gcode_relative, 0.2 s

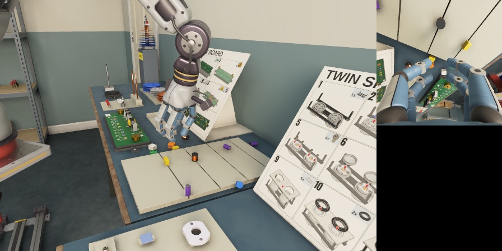R 531 -437 73, 9 26 -96, -95 31 -1, 28, tips 19 -22 147, 18 22 147, -18 22 147, -18 -22 147. Base. Camera -45 -692 339, 87 32 -37, 35 -94 0

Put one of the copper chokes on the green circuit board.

G91 G1 X-6.6 Y-24.2 Z-1.5 A2.4 B-0.8 C-13.1 S27.5
